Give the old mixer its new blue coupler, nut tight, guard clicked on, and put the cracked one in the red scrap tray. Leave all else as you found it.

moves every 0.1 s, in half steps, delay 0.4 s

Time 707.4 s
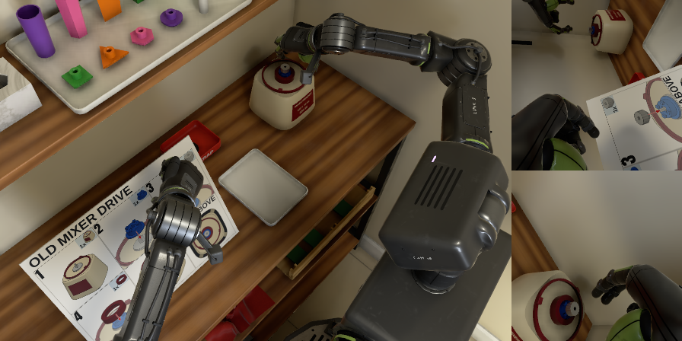C557 R532723476520590540413497549071t515504624i524589625m506589625r490541566l478540559e617696447 L461714378442573537446500416030t515485624i515422626m507457574r490460566l479461560e457699272

hold
hold
hold
hold
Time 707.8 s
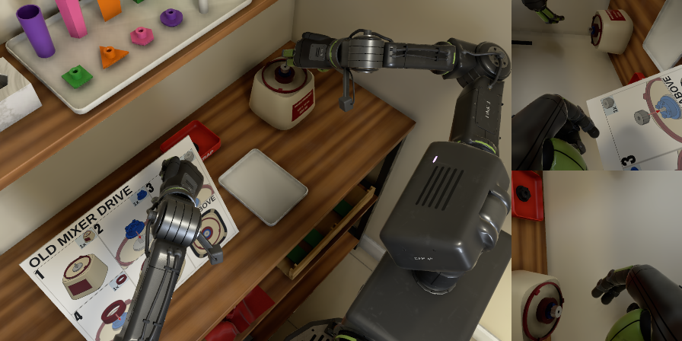C557 R536714465510575566401500515071t515504624i524589625m506589625r490540566l479539560e627696445 L461714378442573537446500416030t515485624i515422626m507457574r490460566l479461560e457699272

hold
hold
hold
hold
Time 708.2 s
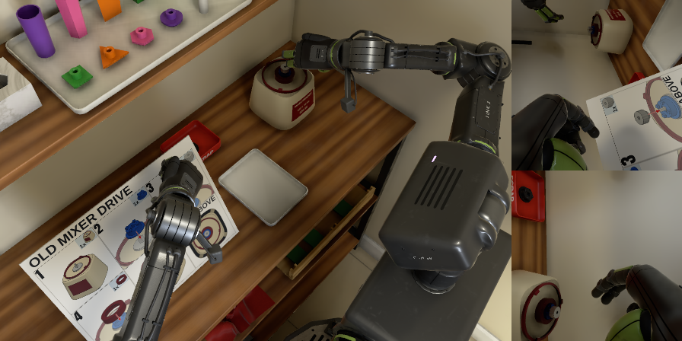C557 R536714465510574566401500514071t515504624i524589625m506589625r490540566l479539560e627696445 L461714378442573536446500416030t515485624i515422626m507457574r490460566l479461560e457699272

R501498497500498500500
hold
hold
hold
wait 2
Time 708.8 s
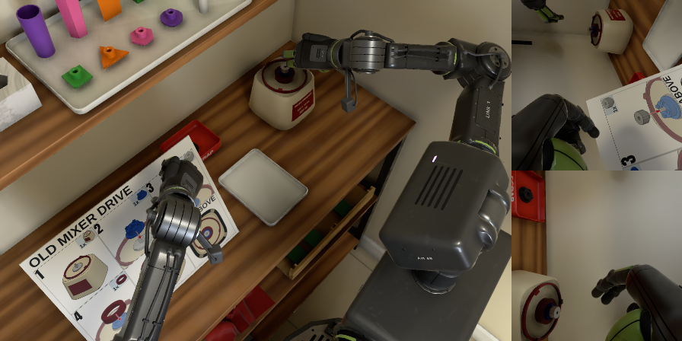C557 R536714465509574566401500514071t515504624i524589625m506589625r490540566l479539560e628696445 L461714378442573537446500416030t515485624i515422626m507457574r490460566l479461560e457699272

hold
hold
hold
hold
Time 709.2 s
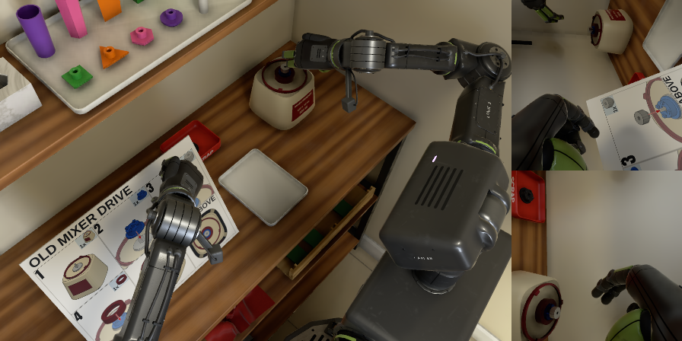C557 R536714465509574566401500514071t515504624i524589625m506589625r490540566l479539560e628696445 L461714378442573537446500416030t515485624i515422626m507457574r490460566l479461560e457699272

hold
hold
hold
hold
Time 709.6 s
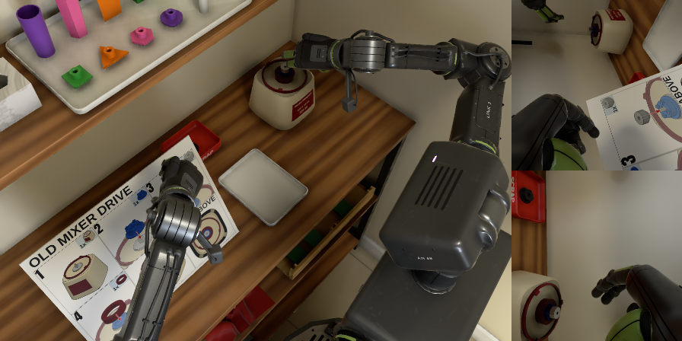C557 R536714465509574566401500514071t515504624i524589625m506589625r490540566l479539560e628696445 L461714378442573537446500416030t515485624i515422626m507457574r490460566l479461560e457699272

done
